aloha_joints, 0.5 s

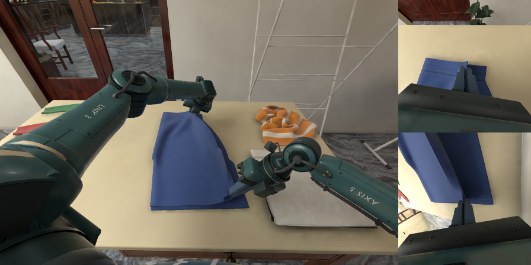R joints 65 18 -78 96 -95 68 -135, 389 83 208, -17 52 -84, 40 -74 -54, 3. L joints 87 25 -118 43 -114 60 -123, 695 400 204, 39 52 -76, 45 -83 -33, 5. Torso joints 382. Base. Head 29 40. Camera 104 41 650, 67 37 -64, 48 -88 0
[1.525, 0.441, -2.061, 0.758, -1.985, 1.043, -2.143, 0.04, 1.126, 0.319, -1.363, 1.672, -1.651, 1.192, -2.363, 0.02, 0.382, 0.000, 0.000, 0.000, 0.500, 0.700]

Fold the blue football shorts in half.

[1.512, 0.419, -2.063, 0.729, -1.986, 1.042, -2.152, 0.02, 1.122, 0.323, -1.368, 1.663, -1.650, 1.195, -2.372, 0.00, 0.382, 0.000, 0.000, 0.000, 0.500, 0.700]
